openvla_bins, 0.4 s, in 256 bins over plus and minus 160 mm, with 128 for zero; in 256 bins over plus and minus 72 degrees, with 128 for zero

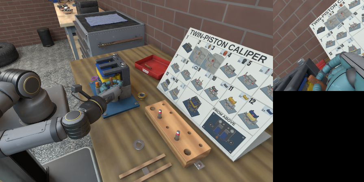R -94 -38 580, -18 -56 81, 98 -13 12, 0, tips 13 31 89, 16 48 92, 5 38 53. Base. Camera 457, -3 -79 -62

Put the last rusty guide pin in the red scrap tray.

128 127 128 128 128 128 0 128 128 128 128 128 128 128 128 128 128 128 128
